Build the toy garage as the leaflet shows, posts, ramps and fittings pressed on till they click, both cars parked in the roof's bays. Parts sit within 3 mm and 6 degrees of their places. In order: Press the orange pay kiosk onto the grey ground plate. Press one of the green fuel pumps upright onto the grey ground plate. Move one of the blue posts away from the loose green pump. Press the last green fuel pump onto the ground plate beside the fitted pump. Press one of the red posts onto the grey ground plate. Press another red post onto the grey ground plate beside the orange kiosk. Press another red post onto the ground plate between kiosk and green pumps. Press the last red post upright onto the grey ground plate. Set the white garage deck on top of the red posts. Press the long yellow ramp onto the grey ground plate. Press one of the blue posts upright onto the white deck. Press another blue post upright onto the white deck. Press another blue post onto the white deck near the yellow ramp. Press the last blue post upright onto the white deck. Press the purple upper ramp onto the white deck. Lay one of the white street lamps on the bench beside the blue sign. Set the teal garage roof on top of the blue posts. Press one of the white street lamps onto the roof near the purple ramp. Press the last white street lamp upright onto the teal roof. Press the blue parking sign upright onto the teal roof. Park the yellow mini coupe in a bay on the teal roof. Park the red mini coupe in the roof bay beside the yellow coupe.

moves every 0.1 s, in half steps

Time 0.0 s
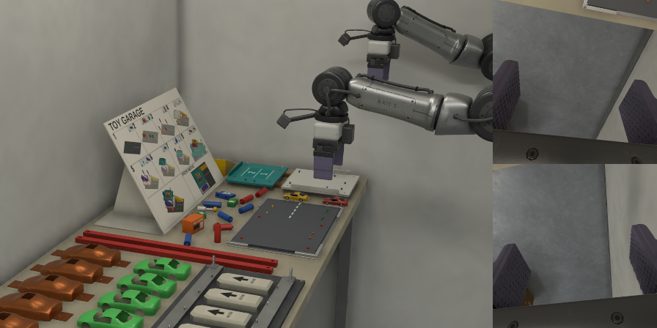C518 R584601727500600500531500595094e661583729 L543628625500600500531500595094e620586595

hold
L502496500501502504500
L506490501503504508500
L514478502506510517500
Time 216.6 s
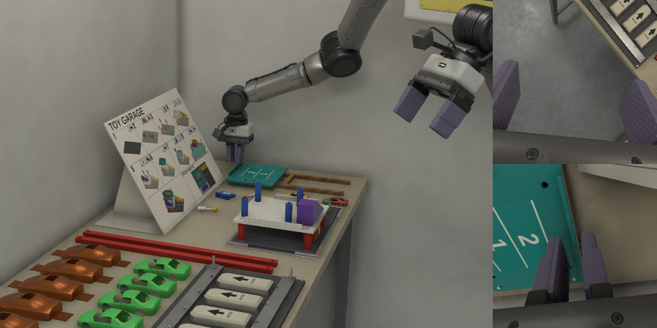C518 R491670768500600500405500530015e562586751 L570579541447582479463500593094e640603579

R500502500
R500508500
R502516500
R502526502
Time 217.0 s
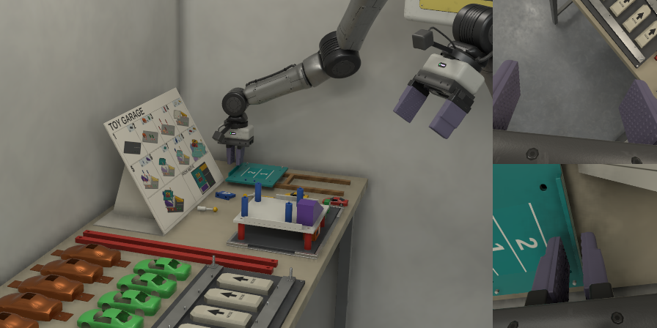C518 R492672768500600500405500530015e561587750 L570579541447582479463500593094e640603579

R502532502
R500524500
R500512500
R500506500500502500500
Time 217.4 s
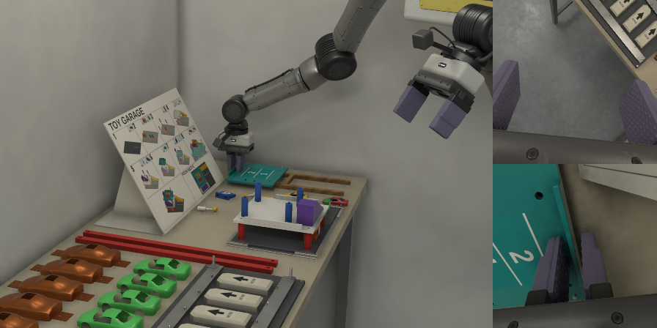C518 R492677768500600500405500530015e558588748 L570579541447582479463500593094e640603579

R500502500
hold
R502500502500500500485
hold
R500500500
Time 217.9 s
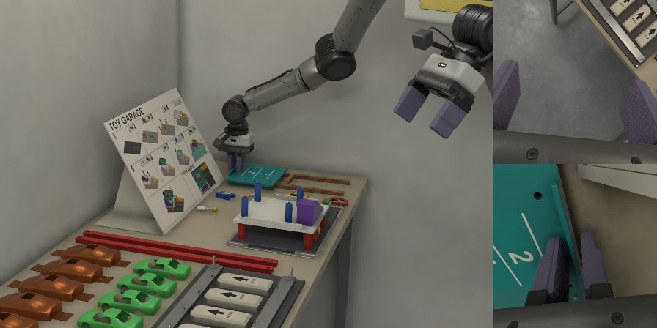C518 R492677769500600500405500531015e558588747 L570579541447582479463500593094e640603579

hold
hold
hold
hold
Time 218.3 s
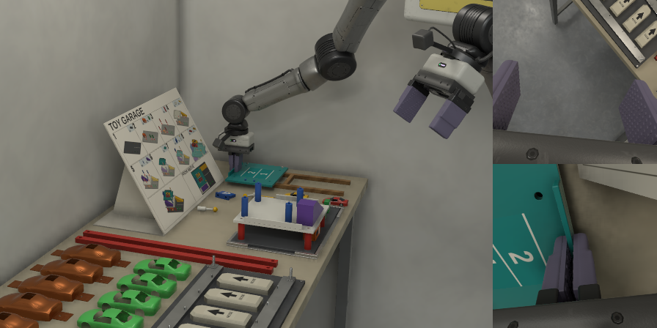C518 R492677769500600500405500531003e558588747 L570579541447582479463500593094e640603579

hold
R500490500
R500480500
R506468497
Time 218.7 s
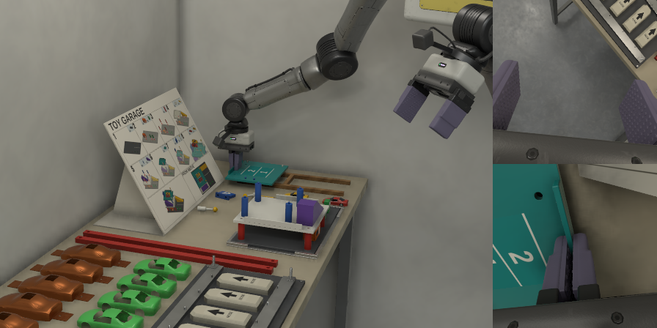C518 R492675769500600500405500531003e559587749 L570579541447582479463500593094e640603579

R513460492
R528464483
R540470471
R540476451e561508499
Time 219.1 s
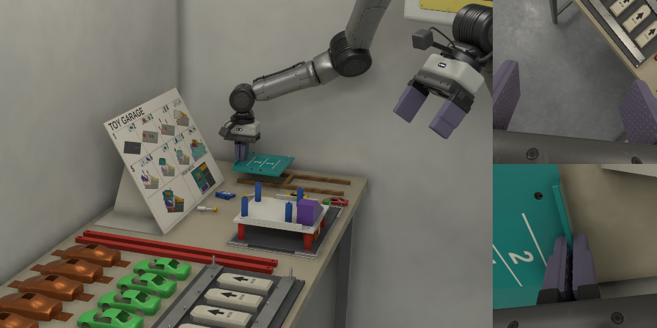C518 R497667765500600500405500531003e570586753 L570579541447582479463500593094e640603579

R535480432
R519476412
R507468398
R500462389
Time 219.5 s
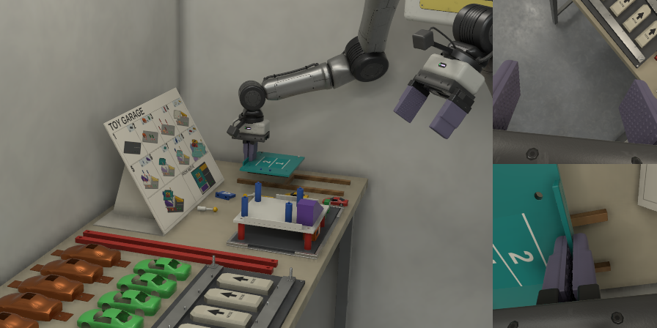C518 R502661746500600500405500531003e580589750 L570579541447582479463500593094e641603579

R496462385
R496462385e497526461
R496462385e491528457
R496462383e485526456
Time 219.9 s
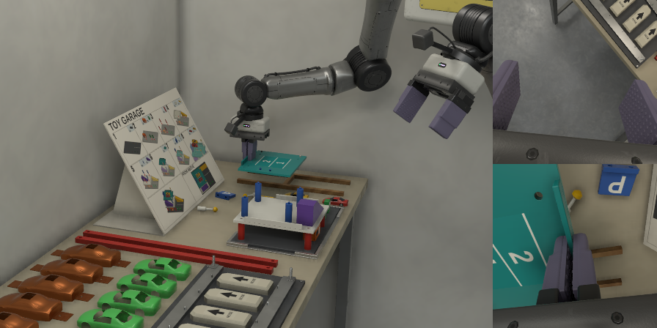C518 R501653721500600500405500531003e579594742 L570579541447582479463500593094e641603579

R496460385e477526455
R496460387e474526448
R496462387
R496462385
